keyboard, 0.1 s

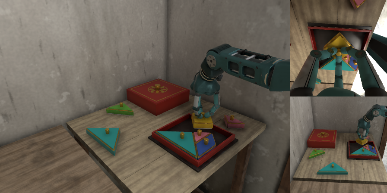R 199 396 683, -1 100 1, 22 1 -97, 10, tips 0 -13 152, 13 7 152, -10 6 153. Base. Camera 489, -1 42 91, 100 3 0

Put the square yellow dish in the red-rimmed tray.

> f2 x10
